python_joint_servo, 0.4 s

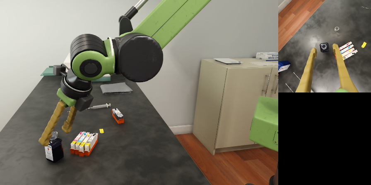R joints 42 39 134 -22 68 48, 612 -630 87, 4 -50 -86, -100 -8 0, 60. Torso joints 172. Camera 923 -178 383, -80 -50 -33, -53 85 3
arm.servo_j([0.734, 0.689, 2.337, -0.376, 1.187, 0.834])
arm.gripper.move(0.060)
torso.move(0.172)

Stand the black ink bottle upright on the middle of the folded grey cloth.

arm.servo_j([0.749, 0.764, 2.370, -0.374, 1.184, 0.822])
arm.gripper.move(0.052)
